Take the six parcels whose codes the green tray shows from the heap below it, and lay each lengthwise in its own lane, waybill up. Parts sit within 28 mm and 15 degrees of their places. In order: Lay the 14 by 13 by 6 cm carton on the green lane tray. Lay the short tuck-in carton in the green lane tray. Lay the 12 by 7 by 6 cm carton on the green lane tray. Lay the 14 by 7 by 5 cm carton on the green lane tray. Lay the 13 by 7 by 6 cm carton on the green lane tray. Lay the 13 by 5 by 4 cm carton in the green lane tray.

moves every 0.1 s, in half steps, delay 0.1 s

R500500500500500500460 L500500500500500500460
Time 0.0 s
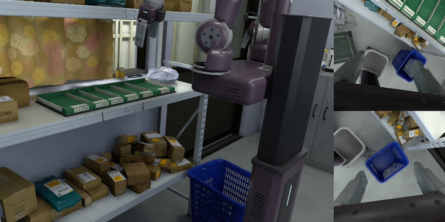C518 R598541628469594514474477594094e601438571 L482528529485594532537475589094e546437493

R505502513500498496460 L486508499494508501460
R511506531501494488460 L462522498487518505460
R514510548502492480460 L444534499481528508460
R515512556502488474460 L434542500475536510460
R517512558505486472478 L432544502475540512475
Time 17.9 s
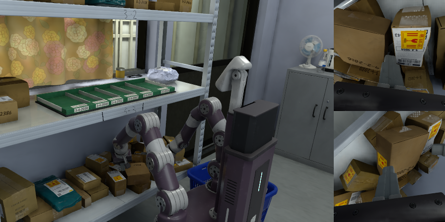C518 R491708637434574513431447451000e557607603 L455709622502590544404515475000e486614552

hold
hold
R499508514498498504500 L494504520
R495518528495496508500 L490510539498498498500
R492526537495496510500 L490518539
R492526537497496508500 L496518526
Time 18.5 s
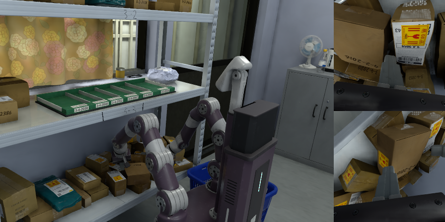C518 R490711641431572510433444451000e554610610 L453710627503590543405515474000e484618557

R494526526497496506500 L503518514
R495526512 L509518507
R496524502 L512516503
R496520498 L510516501
R498510498 L510518501
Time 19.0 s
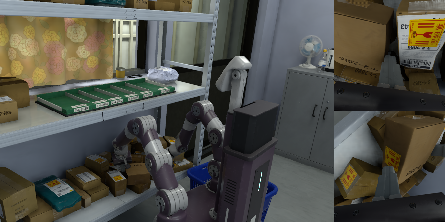C518 R488718645429570507437441450000e550616617 L454715630502590543405515474000e483621560

L510520501
R496500498 L510512503
R492500495 L510506503
R490500495 L508502501
R488500495 L508502501
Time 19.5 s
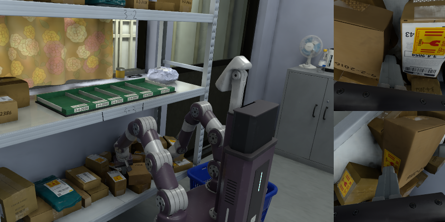C518 R488719645429570508436441450000e549616617 L455718630502590543405515473000e484622561

R488500495
hold
hold
R491482491 L512484499
R493462489500498502500 L516464498500502496500
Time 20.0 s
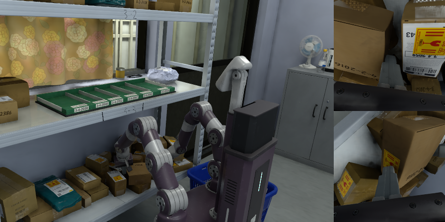C518 R487718644430571508435441451000e550615615 L455718630501590543405514473000e484621560

R497446488499494506500 L523446494503502492500
R499444488499488510500 L527446487505500486500
R501448486499478512500 L533452473508492481500
R504454482499468512500 L542456462510486479500
R506458476497462512500 L546460456512484475500
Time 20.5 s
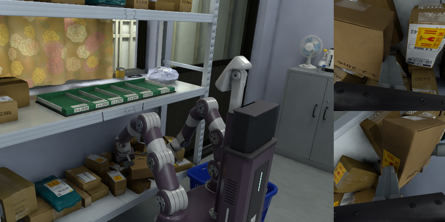C518 R490705642426567498446438443000e557608612 L460705624506587548408524468000e488612551

R509458473495462514500 L549460454515484473500
R510450463493462515500 L551454449519488470500
R513442453492466517500 L552446443521494468500
R515438445490470517500 L550438440523500468500
R516434439491474515500 L548436440525504468500
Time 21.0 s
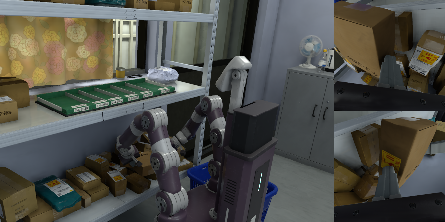C518 R496692634423557471473430434000e562605611 L471692609520574564421551465000e495603535

R516432435489478515500 L544434442525508470500
R517428431489480515500 L542430440525512470500
R519424427489482513500 L544426438525512472500
R521422426489482511500 L544424436523510474500
R523424426491484511500 L544424436520508478500
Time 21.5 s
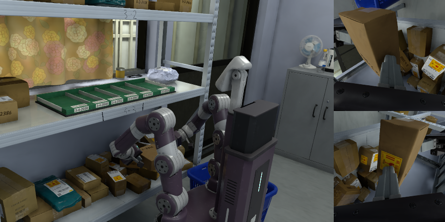C518 R502673618424545454491422438000e570600599 L480673591539552576434574484000e502599521

R521428430493484509500 L542428442518506484500
R515442443493488507500 L537442453513504487500
R510458457495490506500 L529460469507502491500
R503476472 L519478488
hold
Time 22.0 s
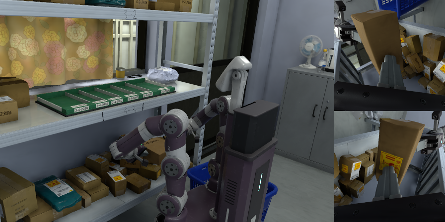C518 R507660606426540446500420440000e576598586 L486660579544540580441580492000e513597514

L507498507
hold
L508498505502502498500
R495496491e498494502 L508494505
R495488491e498486500 L507486507
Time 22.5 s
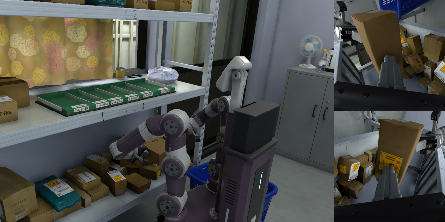C518 R507659606426540446500420441000e576598587 L486660579544540580441580493000e513597514

R495478493e498476502 L507478507e500480500
R495470491e500468502 L507470507e500472500
R495462491e500460500 L507462507e500462500
R495454491e500456498 L507454507e502456500
R495446491e502456496 L507446507e506456499
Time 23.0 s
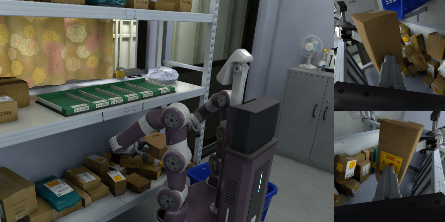C518 R507651606426540446500420441000e576589587 L486651579544540580441580493000e513588514

R495446491e503456494 L507446507e508456499
R495452491e500458498 L508452505e502458500
R495454491e500458498 L507454507e502458500
R495458491e500458500 L507458507e500458500
R495458491e500460500 L507458507e500458500
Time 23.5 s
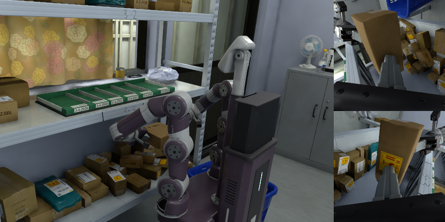C518 R507638606426540446500420440000e576577586 L486638579545540580441580493000e514577514

R495460491e500460502 L507460507e498458500
R495456491e500458500 L507458507e500458500
R495458491e500458502 L507458507e500458500
R495456491e500458500 L507456507e502458500
R495458491e500460500 L508458505e500458500
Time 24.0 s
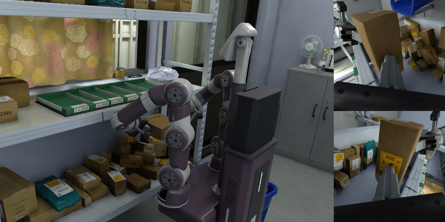C518 R507627606426540446500420440000e576566586 L486627579544540580441580493000e514566514

R495460491e500458502 L508458505e500458500
R495458491e500458500 L507456507e500458500
R495458491e500458500 L507458507e500458500
R495456491e500458500 L507456507e500458500
R495458491e500460500 L507458507e500458500
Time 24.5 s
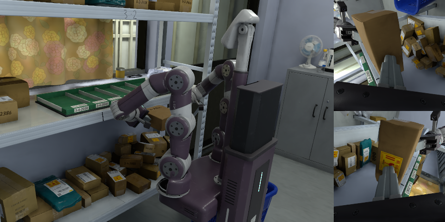C518 R507616606426540446500420440000e576555586 L486616579544540580441581493000e514555514

R495458491e500460500 L507456507e500458500
R495458491e500458500 L507458507e500458500
R495458491e500458500 L507458507e500458500
R495456491e500458500 L507456507e500458500
R495456491e500458498 L508456505e500458500
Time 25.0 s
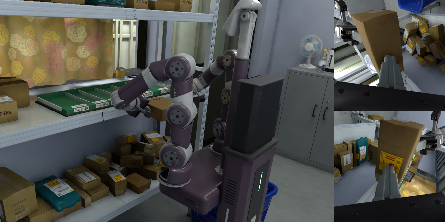C518 R507604606426540446500420440000e576544586 L486605579544540580441581493000e514543514

R495458491e500458500 L508458505e500458500
R495458491e500458500 L507458507e498458500
R495458491e500458500 L505456507e500458500
R495458491e500458500 L507458507e500458500
R495464491e498458504 L507466507e496458502
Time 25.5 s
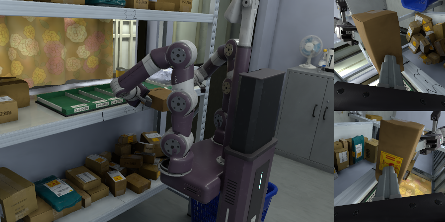C518 R507593606426540446500420440000e576533586 L486594579544540580441581493000e514532514

R495474491e495464506 L507474507e492462503
R495484491e498476504 L507484507e496476502
L508492505
hold
hold
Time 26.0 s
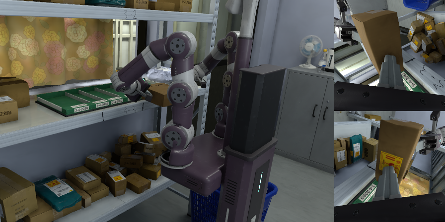C518 R507590606426540446500420440000e576527587 L486590579544540580441581493000e513527514

hold
R486480497496498502500 L501478514502502496500
R478458504493496505500 L494458524507504495500
R469438511489494509500 L485438531509506491500
R462426518487492511500 L478426538511508489500
R453424530487490513500 L469424549515510487500
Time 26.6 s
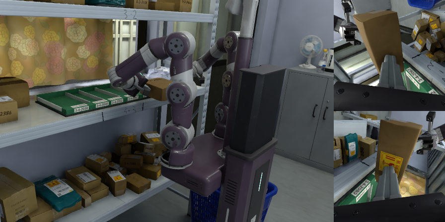C518 R503580609426534442505417445000e574527590 L483581583548535580445583497000e509527515

R442430541485490515500 L460430560517510486500
R433446548482490516500 L453446570518510484500
R429460553480490516500 L449460575520512484500
R426474557482490516500 L448474579519512486500
R424482559482490516500 L446482581519510486500
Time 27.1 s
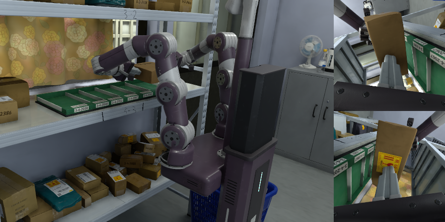C518 R489566624429517431520411458000e561533611 L468567598560517579456589514000e489533526

R428486555485492515500 L450486578515508487500
R433486550487494513500 L455488572513506489500
R444488535489496511500 L468490557511506491500
R458490520495498512500 L482492542512504497500
R474490504514500525500 L497492528525504516500
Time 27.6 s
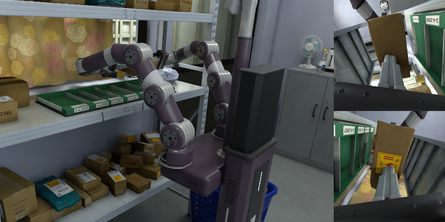C518 R474564640434502425531410469000e549545628 L454565614566502575466590527000e472544537

R485492493532500545500 L509494515538502540500
R491494485550500563500 L513496509552502561500
R491496485561500572500 L513498509561502574500
R489496487567500579500 L513498509567502579500
R489496487567500581500 L513498509567502581500
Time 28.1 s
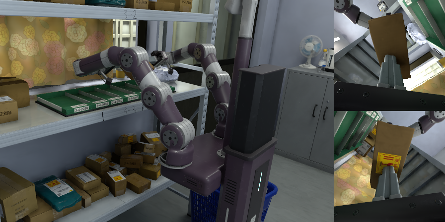C518 R472564641434501425566453441000e548547629 L452564615566499575434547558000e471546538

R491494485567500579500 L513498509567502579500
R494494483567500579500 L513498509567502579500
R494496483569500579500 L513498509567500581500
R491496485567500579500 L513498509567500579500
R491496485569500579500 L513496509567502579500
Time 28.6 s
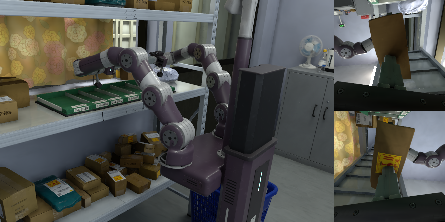C518 R472564641433500425567544440000e548547629 L452564615566500575432456559000e471546538

R491496485569500577500 L513496509567502579500
R491498485569500577500 L513496507569500579500
R491498485569500577500 L515496507569500579500
R491498487569500579500 L515494507569502581500
R489498487565502577500 L515494509565504577500
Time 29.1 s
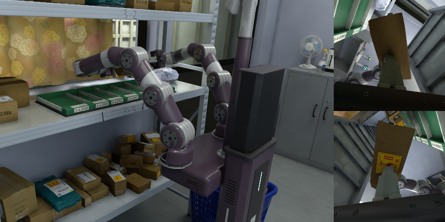C518 R473563641434500425512599489000e548547629 L452565615565500576487401511000e471545538

R489498487558502566500 L515496507558504568500
R491498491549504551500 L517498510545504555500
R499506508538508524500 L526504527518500538500
R509516529529512495500 L534514547494494526500
R516522546524518480500 L540522562480490522500
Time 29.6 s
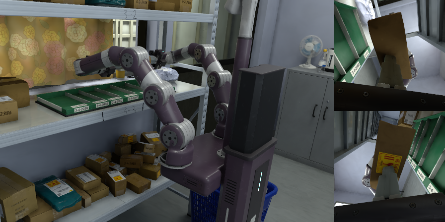C518 R474565644432506427472590533000e550547629 L453565618563505577536410477000e474544539

R517526552524520476500 L540526566474488522500
R516524548527520474500 L538526562474488522500
R514524542527520474500 L535524556474486522500
R513522535527518474500 L531520549474486522500
R513522533529518475500 L530520547474486522500
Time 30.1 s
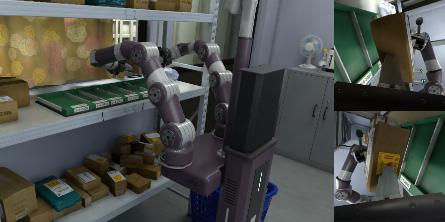C518 R481572659427538443499583556000e555545630 L460573632549534580553415503000e483540541

R513522533529518475500 L528520547476486520500
R513524533526516476500 L527522549476488520500
R513526533526516476500 L529522549476488520500
R513528535527516474500 L531526551478486520500
R514532538527516474500 L533530553478486520500
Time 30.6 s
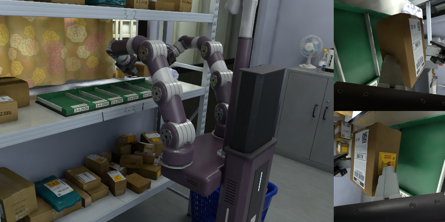C518 R487579671432566468527563573000e556542627 L465580643530561573566431530000e490539547

R516534540524516476500 L533530557478488520500
R514532538522514478500 L531528555480490518500
R509526529520512480500 L528524547484490517500
R503514510511506489500 L521512530493494509500
R497502494502502496500
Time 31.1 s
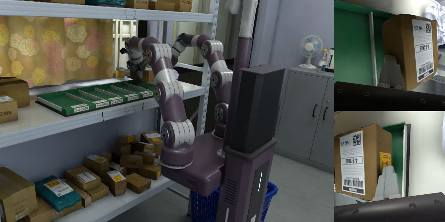C518 R492588683446584493548538579000e556541625 L470589654510579560571452552000e495544557

R491498487 L511498507504502500500
hold
hold
R496506480499502506500 L508506501508506501500
R501516472503506506500 L509516495510510503500
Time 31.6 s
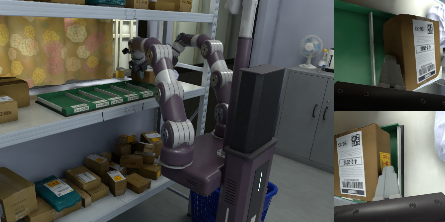C518 R492588684447585495550536579000e556540624 L470589655509580560572453552000e495543557

R501518472503504506500 L509520493510510503500
R498518478502502504500 L508518497508506501500
R493520485 L508520503
R493520489 L508520505
R493518489 L508518505
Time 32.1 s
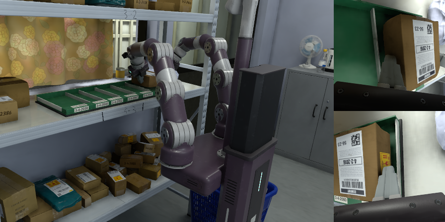C518 R494594681445583500552534578000e558538619 L470595653510577563575453546000e495542555

R493514487 L508514505
R493508487
L508500503
hold
hold
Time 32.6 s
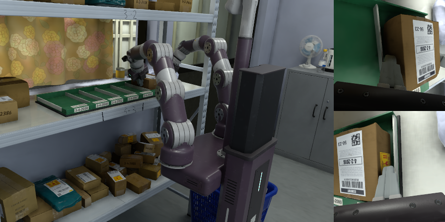C518 R494597681445583500552534578000e558538619 L470598653510577563575453546000e495542555

R495498493 L506496503
R498498496 L502496498
R504496500 L497494494
R508490505 L493488487
R514476505 L494466479502502500500
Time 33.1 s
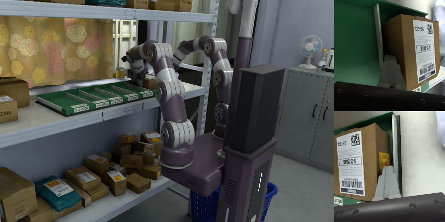C518 R494597681444583499551535578000e559538620 L470598652510577564575452546000e495542554

R518464500 L497446470
R525460492502498502500 L486444440505506507500
R533464487504496502500 L473456409509510515500
R544468480508494501500 L461482386512514519500
R553474475512490501500 L456502375514516521500
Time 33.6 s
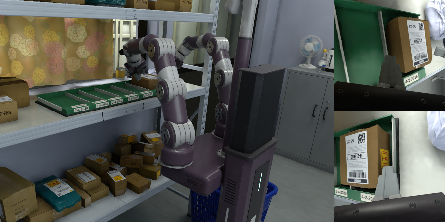C518 R501588681443582500549535580000e563535616 L465587637509573567580455539000e498533539

R561496468514488503500 L466504368516516522500
R568518460518484504500 L481498364516512522500
R572526457520482504500 L493500361516512520500
R572528457520482504500 L501508361512512517500
R570530458518484504500 L499522365510514517500
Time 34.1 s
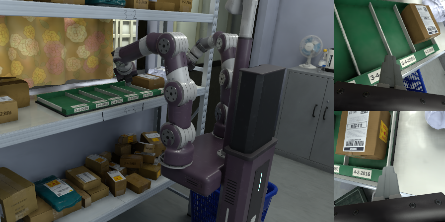C518 R518590671439579505537523590000e572530602 L459587603505562578591465521000e510528517

R570530458518484502500 L495534367508516519500
R566528458518484502500 L488548372506518523500e503496490
R564528460518484502500 L481560380502518524500
R558526465516484502500 L472576391500516526500
R549524469514486501500e504492480 L467584404497514528500e466510499
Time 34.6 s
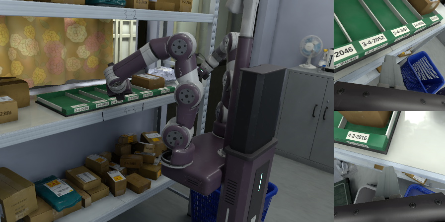C518 R536597661436576510523508597000e577529590 L456598570505556583598483506000e509528513

R541518474510490501500 L470574431498510526500
R532514481508492501500 L478556456496508518500
R517508490 L488532479495504510500
R506502497
L500502498
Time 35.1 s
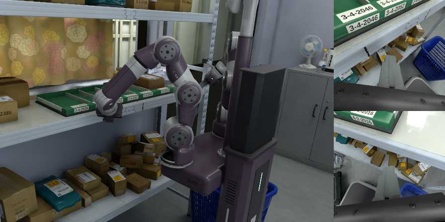C518 R544601656434574511516500599000e577528587 L451612557501557582600500499000e500532512

L500500498500500500500
hold
hold
R500500500
R500504500 L502504500
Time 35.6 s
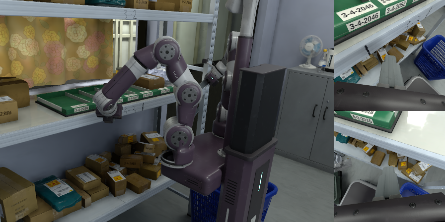C518 R544601656434574511516500599000e577528588 L451612556501557582600500499000e500532512

R500512500e500512500 L500512500e502512500
R500520500e500524498 L500520500e502524500
R500530500e500534498 L500528500e504532500
R500536500e500538500 L500536500e502538500
R500544498e500542502 L500544500e498542500
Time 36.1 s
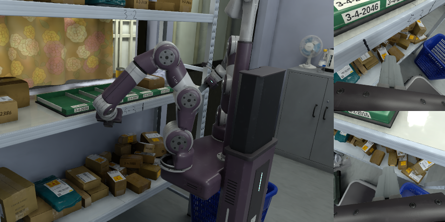C518 R544608656434574510516501599000e577534588 L451619557501557582600500499000e500539512

R502552498e500544504 L500552500e492544499
R502550500e500544504 L500550500e494544499
R500546500e500544502 L500546500e498544500
R500542500e500542500 L502542500e502542500
R500538500e500542500 L502540500e502542500
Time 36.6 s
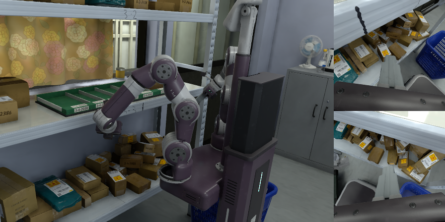C518 R544621656434574510516501599000e577546588 L451632557501557582600500499000e499550512

R500538500e500542500 L500540500e502542500
R500542500e500542500 L500540498e500542500
R500542500e500542500 L500540498e500542500
R500540500e500542500 L500542500e500542500
R502540500e500542500 L500540500e500542500
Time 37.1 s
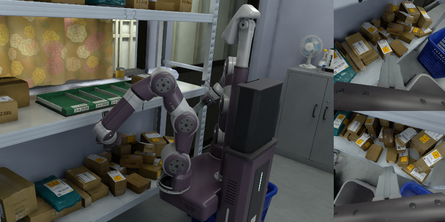C518 R544632656434574510516500599000e577557588 L451643557501557582600500499000e499562512

R502540500e500542498 L500540500e502542500
R500540500e500544500 L500542500e502542500
R500542498e500544500 L500542500e500542500
R500542500e500544500 L500542500e502542500
R500540500e500542500 L502540500e502542500
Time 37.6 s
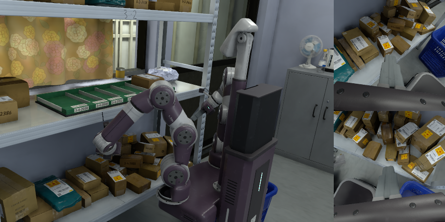C518 R544643656434574510516500599000e577568588 L451654557501557582600500499000e499573512

R500542500e500542500 L502542500e500542500
R500542498e500542500 L500542498e500542500
R500542500e500542500 L500542498e500542500
R500538500e500542500 L500538500e502540500
R500540500e500542500 L500540500e500542500
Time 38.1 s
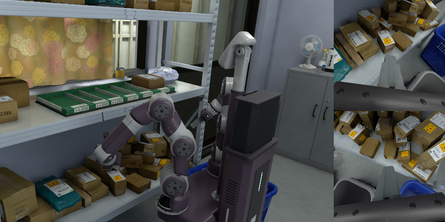C518 R544655656434574510516501599000e577580588 L451665557501557582600500499000e499584512

R502540500e500542500 L500540500e502542500
R502540500e500542500 L500540500e502542500
R500538500e500542498 L500538500e502540500
R500540498e500542498 L500540500e502542500
R500534498e500542496 L500534500e504540500
